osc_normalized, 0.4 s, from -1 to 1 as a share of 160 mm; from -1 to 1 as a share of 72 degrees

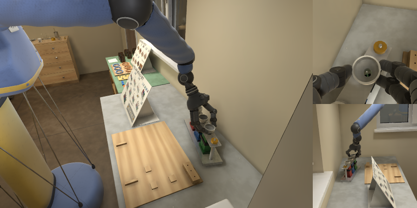R 906 -481 908, 22 -56 -80, -96 -24 -10, 42, tips 0 -33 176, 15 35 178, -15 28 177. Base. Camera 462 -1011 1471, 27 79 -54, 94 -34 -4

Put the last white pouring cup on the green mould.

[0.000, 0.000, 0.019, -0.003, -0.044, 0.000, 0.64, 0.000, 0.000, 0.000, 0.000, 0.000, 0.000, 0.000, 0.000, 0.000, 0.000, 0.000, 0.000]
